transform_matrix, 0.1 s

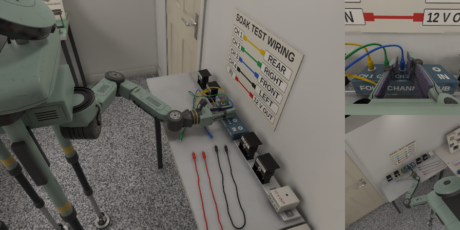R 815 51 77, 100 1 0, 1 -100 0, 22. Base. Camera 374 -657 756, 19 73 -66, 97 -26 -1
matrix: 0.001 0.010 1.000 0.815 0.002 -1.000 0.010 0.051 1.000 0.002 -0.001 0.077; gripper: 0.022
base: 0.000 0.000 0.000

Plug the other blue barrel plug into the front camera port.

matrix: -0.001 0.010 1.000 0.815 0.002 -1.000 0.010 0.051 1.000 0.002 0.001 0.078
